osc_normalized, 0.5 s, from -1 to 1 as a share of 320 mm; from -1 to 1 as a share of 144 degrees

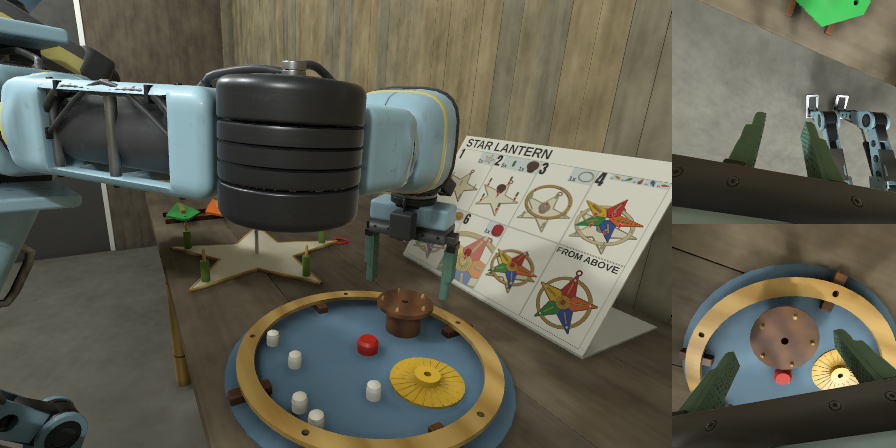R 468 -487 80, 0 -1 -100, 21 -98 0, 104. L 350 335 155, -1 0 -100, -21 -98 0, 40. Base. Camera -8 -780 338, 70 65 -30, 68 -73 3

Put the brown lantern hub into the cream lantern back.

[-0.001, -0.006, -0.058, 0.000, 0.000, 0.000, -0.88, 0.000, 0.000, 0.000, 0.000, 0.000, 0.000, 0.28, 0.000, 0.000, 0.000]
